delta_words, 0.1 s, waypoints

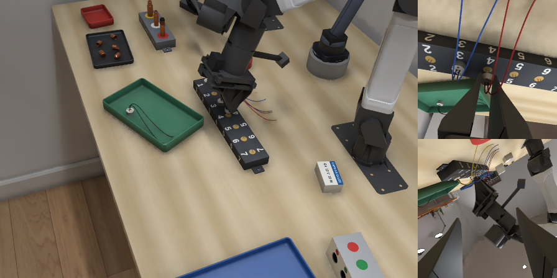R 45 550 988, 25 28 -93, 94 -30 16, 75. L 75 622 735, -32 94 -14, 39 0 -92, 16. Camera 1450, 3 70 71, 100 -4 0

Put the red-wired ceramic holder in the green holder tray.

R right 0 L left 4 up 23 away 1 tipaway 1 tipleft 1 close 3
